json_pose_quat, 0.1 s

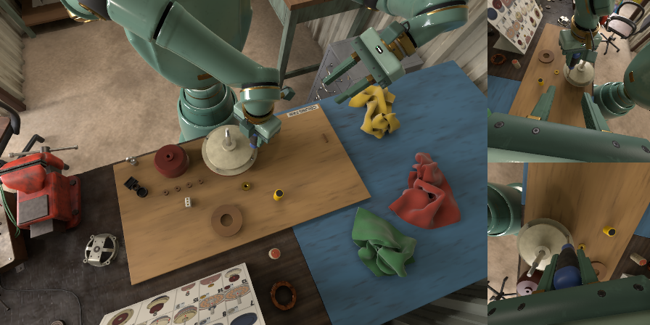R 488 57 217, 0 0 -100, 89 46 0, 29. L 500 238 360, -1 -71 -70, -100 1 0, 45. Base. Camera 770 -78 801, -36 13 -93, 34 94 0
{"right": {"position": [0.488, 0.057, 0.217], "rotation": [0.001, -0.522, -0.853, -0.002], "gripper": 0.029}, "left": {"position": [0.500, 0.238, 0.360], "rotation": [0.275, 0.649, -0.655, 0.271], "gripper": 0.045}, "base": [0.000, 0.000, 0.000]}

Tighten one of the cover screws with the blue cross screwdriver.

{"right": {"position": [0.490, 0.055, 0.214], "rotation": [0.000, -0.672, -0.741, 0.002], "gripper": 0.019}, "left": {"position": [0.501, 0.237, 0.359]}}
